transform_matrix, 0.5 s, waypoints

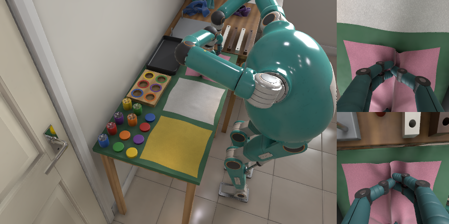R 356 -292 14, 0 0 -100, -100 0 0, 0, tips 0 -4 141, 12 6 144, -12 5 144. L 360 -139 16, -1 0 -100, 100 0 -1, 0, tips 0 4 142, 12 -6 144, -12 -6 144. Base. Camera 181 1010 1009, 21 -62 -76, -94 -33 1
right matrix: -0.001 -1.000 -0.005 0.356 -1.000 0.001 0.004 -0.292 -0.004 0.005 -1.000 0.014; gripper: 0.000; thumb: 0.000 -0.004 0.141; index: 0.012 0.006 0.144; middle: -0.012 0.005 0.144
left matrix: 0.005 1.000 -0.011 0.360 1.000 -0.005 -0.004 -0.139 -0.004 -0.011 -1.000 0.016; gripper: 0.000; thumb: 0.000 0.004 0.142; index: 0.012 -0.006 0.144; middle: -0.012 -0.006 0.144
base: 0.000 0.000 0.000

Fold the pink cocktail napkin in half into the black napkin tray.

right matrix: -0.001 -1.000 -0.004 0.356 -1.000 0.001 0.004 -0.293 -0.004 0.004 -1.000 0.031; thumb: 0.000 0.018 0.127; index: 0.012 -0.013 0.135; middle: -0.012 -0.013 0.134
left matrix: 0.004 1.000 -0.011 0.361 1.000 -0.004 -0.004 -0.139 -0.004 -0.011 -1.000 0.033; thumb: 0.000 -0.019 0.126; index: 0.012 0.013 0.134; middle: -0.012 0.013 0.134
